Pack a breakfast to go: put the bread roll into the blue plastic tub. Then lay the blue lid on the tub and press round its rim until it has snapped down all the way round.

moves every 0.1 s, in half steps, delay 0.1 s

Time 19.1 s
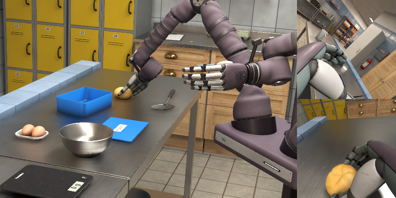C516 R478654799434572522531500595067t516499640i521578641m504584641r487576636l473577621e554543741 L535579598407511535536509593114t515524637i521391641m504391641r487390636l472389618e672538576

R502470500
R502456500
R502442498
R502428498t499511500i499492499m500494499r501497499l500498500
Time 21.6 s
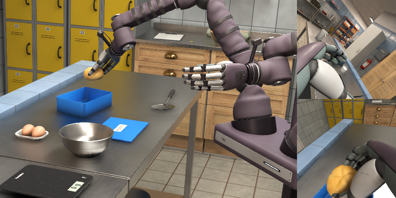C516 R445623760438578509514500599064t515500640i521575641m504582641r488576636l473575621e557538733 L535579598407511535536509593114t515524637i521391641m504391641r487390636l472389618e672538576

R447558434
R469574459500496500500
R488562482
hold
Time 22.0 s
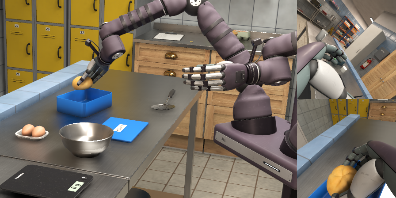C516 R436632750439579507511500599064t515500640i521575641m504582641r488576636l473575621e546544729 L535579598407511535536509593114t515524637i521391641m504391641r487390636l472389618e672538576

hold
hold
Rt498511499r500498500
hold
R502502500
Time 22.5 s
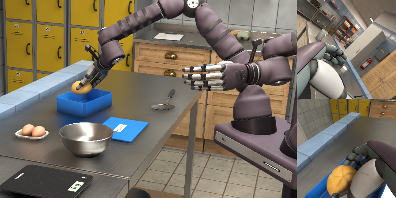C516 R436636749439579507510500599064t515500640i521576641m504583641r487576636l473575621e544546729 L535579598407511535536509593114t515524637i521391641m504391641r487390636l472389618e672538576

R500526500
R500554500
R500576500
R502584498
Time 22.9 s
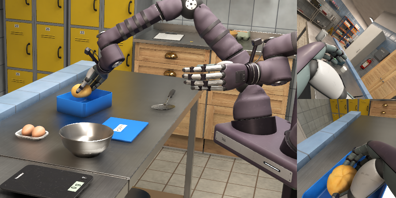C516 R435641749439579506510500599064t515501640i521576641m504583641r487576636l473575621e542547728 L535579598407511535536509593114t515524637i521391641m504391641r487390636l472389618e672538576

R502576498
R504560499
R504536501
R504518501
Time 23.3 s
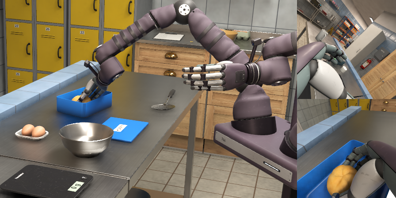C516 R435652749439579506510500599064t515501640i521576641m504583641r487576636l473575621e536552727 L535579598407511535536509593114t515524637i521391641m504391641r487390636l472389618e672538576

hold
hold
R500504500500500498500
R500504500
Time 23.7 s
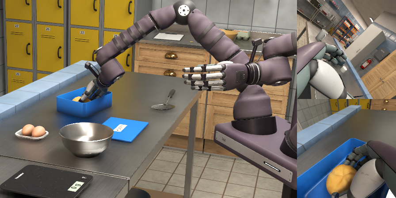C516 R436653749438578506510500599063t516501640i521576641m504583641r487576636l473575621e536553727 L535579598407511535536509593114t515524637i521391641m504391641r487390636l472389618e672538576

hold
Rt495509499r501497500
hold
Lt513489504i501491497m500496500r500499500
Lt552458500i502480493m500483499r499491499l499498499
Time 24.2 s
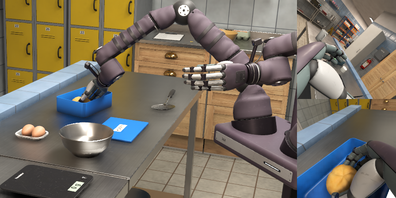C516 R435653749438578506510500599063t516501640i521576641m504583641r487576636l473575621e536553727 L535579598407511535536509593114t515524637i521391641m504391641r487390636l472389618e672538576

Lt571420481i504462480m500461493r498474494l496492495
Lt552394456i505460474m500454485r496458482l491483487
Lt502398446m500460479r496465482l489481484
Lt476435463i502488488m500479485r497477483l491483483
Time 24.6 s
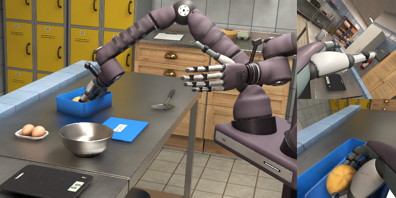C516 R435653749438579506510500599063t516501640i521576641m504583641r488576636l473575621e536553727 L535579598407511535536509593069t592430610i526347617m504346631r484355625l466379612e672538576

Lt478472485m500493493r498493493l495492492
Lt489495500i501502502m500509507r499500499l498496496
Lt492506510i502514512m501568527r501536521l500508506
Lt485515517i503527520m501624496r506601515l506555518
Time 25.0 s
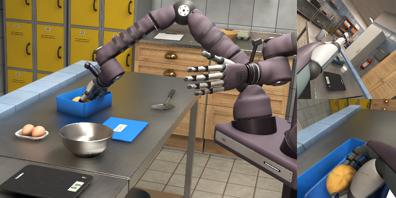C516 R435653749438579506510500599063t516501640i521576641m504583641r488576636l473575621e536553727 L535579598407511535536509593028t566386586i527346616m504339625r482344616l459369602e672538576

Lt477521517i503525518m501620444r509624463l515597492
Lt474518511i501522511m503566423r508588430l517588450
Lt482511506i500510503r503529434l511544437
Lt493505500i500508502m500499484l504506461
